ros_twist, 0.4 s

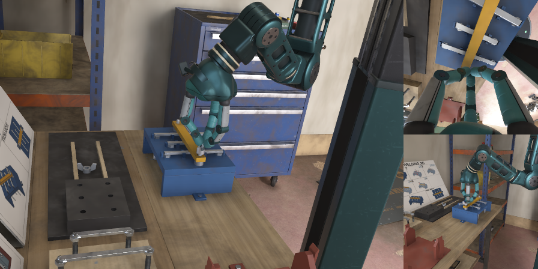R 265 247 111, -1 0 -100, -95 -30 1, 2, tips 0 -9 152, 7 4 151, -8 5 152. Base. Camera 213 987 442, 7 -91 -40, -98 -14 13

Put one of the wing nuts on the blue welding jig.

twist: {linear: {x: -0.001, y: 0.000, z: -0.006}, angular: {x: 0.00, y: 0.00, z: -0.13}}
gripper: {position: 0.000}
thumb: {thumb_x: 0.000, thumb_y: 0.002, thumb_z: -0.001}
index: {index_x: -0.004, index_y: -0.001, index_z: -0.001}
middle: {middle_x: 0.003, middle_y: -0.003, middle_z: -0.001}
cmd_vel: {linear: {x: 0.000, y: 0.000}, angular: {z: 0.000}}
